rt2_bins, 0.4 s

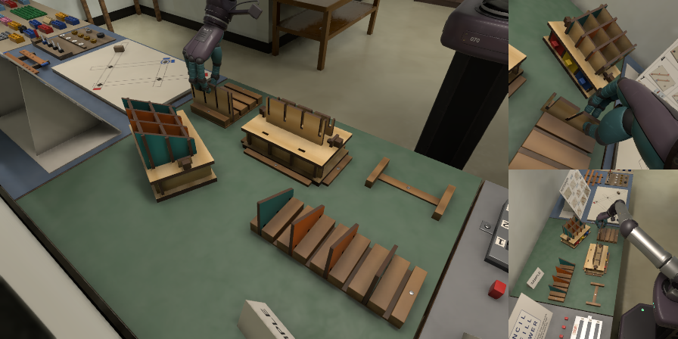R 525 -516 874, 0 0 -100, 100 -1 0, 12, tips 15 33 124, 24 61 125, 7 61 125, -10 40 66, -21 39 59. Base. Camera 1015 41 1277, -55 -47 -69, -63 78 -2

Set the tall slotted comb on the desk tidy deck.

0 128 128 125 129 128 128 226 128 129 128 128 126 128 128 126 128 128 128 128 128 128 128 128 128 128
